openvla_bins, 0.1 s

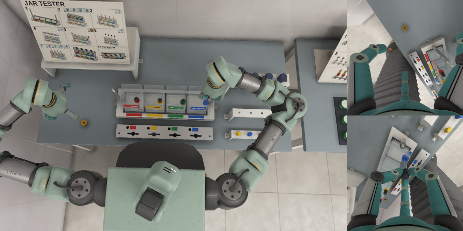R 148 -85 1049, -1 25 97, -3 97 -25, 12, tips 0 -14 146, 13 7 146, -12 7 147. L -431 -18 1014, -1 24 97, 3 -97 24, 124, tips 0 106 132, 45 -26 147, -45 -26 147. Base. Camera 1283, 0 -24 -97

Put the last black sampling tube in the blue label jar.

128 129 130 128 128 128 1 128 128 128 128 128 128 128 128 128 128 128 128 128 128 128 223 128 128 128 128 128 128 128 128 128 128 128 128
